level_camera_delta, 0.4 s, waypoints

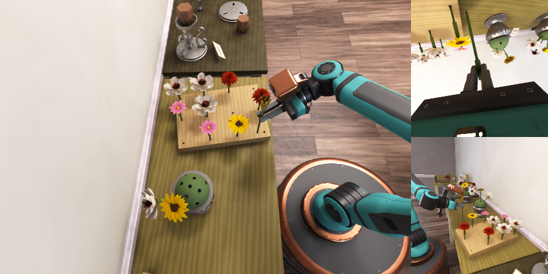R 124 673 403, -88 35 -33, 35 -1 -94, 10. Base. Camera 888, -8 89 44, 100 9 0

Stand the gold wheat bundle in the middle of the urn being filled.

R420461426500481501490 B500500500
